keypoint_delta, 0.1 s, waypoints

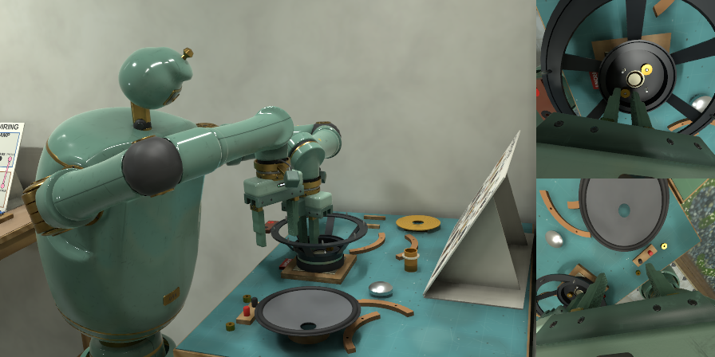R -12 450 1206, 0 100 0, -80 0 -60, 68. L 56 544 1395, 0 100 0, 76 0 -65, 19. Base. Camera 616, -2 27 96, 100 7 0

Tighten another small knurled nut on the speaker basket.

R501500500501500501501501501 L500498500509500525490500476 B500500500
